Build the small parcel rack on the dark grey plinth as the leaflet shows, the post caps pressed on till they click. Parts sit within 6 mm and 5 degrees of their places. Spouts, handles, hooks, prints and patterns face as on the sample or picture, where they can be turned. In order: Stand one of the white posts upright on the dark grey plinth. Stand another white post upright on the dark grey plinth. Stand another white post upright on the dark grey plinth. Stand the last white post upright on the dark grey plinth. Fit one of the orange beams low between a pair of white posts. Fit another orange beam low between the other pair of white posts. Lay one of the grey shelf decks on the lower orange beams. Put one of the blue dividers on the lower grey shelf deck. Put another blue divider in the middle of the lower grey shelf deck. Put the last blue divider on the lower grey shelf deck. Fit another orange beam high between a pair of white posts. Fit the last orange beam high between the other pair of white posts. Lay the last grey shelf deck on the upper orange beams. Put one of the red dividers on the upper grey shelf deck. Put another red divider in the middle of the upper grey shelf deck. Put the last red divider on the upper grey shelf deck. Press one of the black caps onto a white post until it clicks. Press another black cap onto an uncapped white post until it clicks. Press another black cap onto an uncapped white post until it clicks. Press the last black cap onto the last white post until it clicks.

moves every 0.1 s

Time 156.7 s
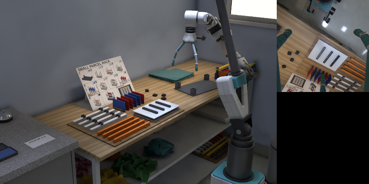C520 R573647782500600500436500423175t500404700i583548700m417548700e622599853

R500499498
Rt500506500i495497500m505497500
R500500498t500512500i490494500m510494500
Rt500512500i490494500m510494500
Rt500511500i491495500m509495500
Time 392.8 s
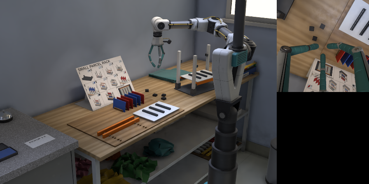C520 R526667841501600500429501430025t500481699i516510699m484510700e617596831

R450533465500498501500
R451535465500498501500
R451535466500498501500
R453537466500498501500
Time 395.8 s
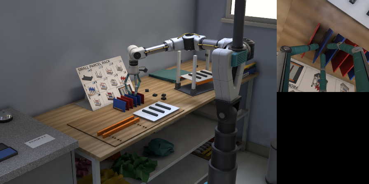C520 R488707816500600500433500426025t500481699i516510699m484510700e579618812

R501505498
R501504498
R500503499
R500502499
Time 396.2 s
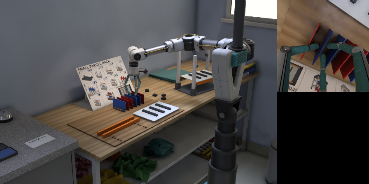C520 R488709815500600500433500426025t500481699i516510699m484510700e579619812

hold
hold
hold
Rt500502500i498499500m502498500
Rt500504500i496497500m504497500
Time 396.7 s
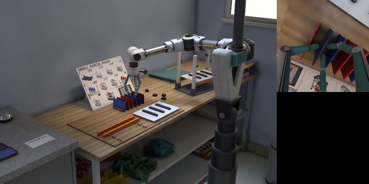C520 R488710816500600500433500426023t500482699i515509699m485509700e579619812

Rt500504500m504497500
Rt500504500i496497500m505498500
Rt500504500i496498500m505498500
Rt500504500i496498500m505498500
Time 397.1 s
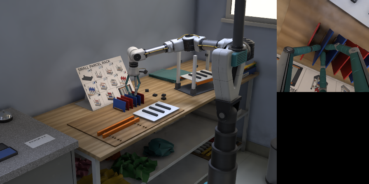C520 R488710816500600500433500426010t500488699i510506699m491505700e579619812

Rt500504500i496498500m504497500
Rt500504500i496498500m504497500
Rt500499500i496498500m505497500
Rt500501499i499499499m502499499
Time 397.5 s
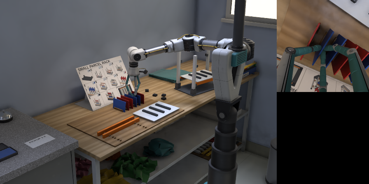C520 R488709816500600500433500426004t500488700i506504700m495504700e579619812

Rt500506498i494496497m507496497
Rt500512497i488493495m512493494
Rt500513495i485491493m515490492
hold
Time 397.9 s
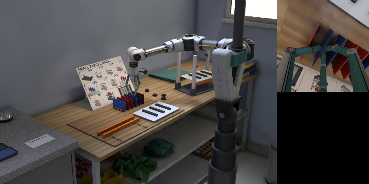C520 R488710816500600500433500426000t500491699i505504699m496503699e579619812

Rt500512496m515490493
Rm514490493
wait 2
R500491498
R501482498e501489501
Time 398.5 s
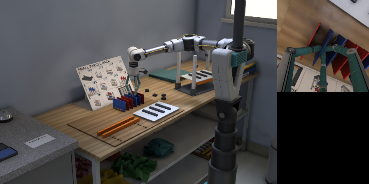C520 R488709816500600500433500426000t500491699i505503699m496503699e579619812

R503465500e503480504
R507450503e506472507
R514440508
R522437513
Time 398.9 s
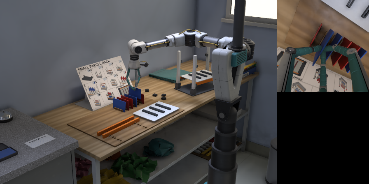C520 R489695817500600500433500426000t500491699i505503699m496503699e582610814

R530438518500501500500
R535441522e534471521
R539444525
R542448527500501499500
